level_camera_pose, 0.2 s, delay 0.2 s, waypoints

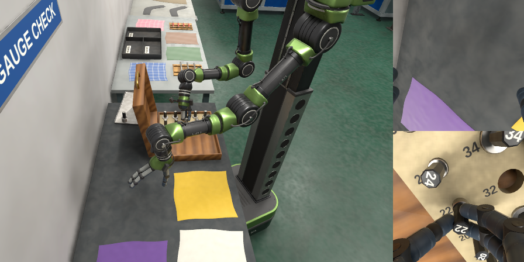R 13 945 1155, 13 99 -4, 27 0 96, 5, tips 0 -12 145, 12 10 146, -12 11 146. L -122 880 671, -43 88 -21, 78 48 39, 126, tips 0 75 145, 12 -74 147, -12 -74 147. Base. Camera 1015, 5 66 75, 100 -7 0
R503736539513599496527500596005t500500500i500500500m500500500 L469720418457588479578548539126t500500500i500500500m500500500 B500500500

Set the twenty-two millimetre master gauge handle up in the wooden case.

R503738539513599496527501596000t500515494i500485493m500484493
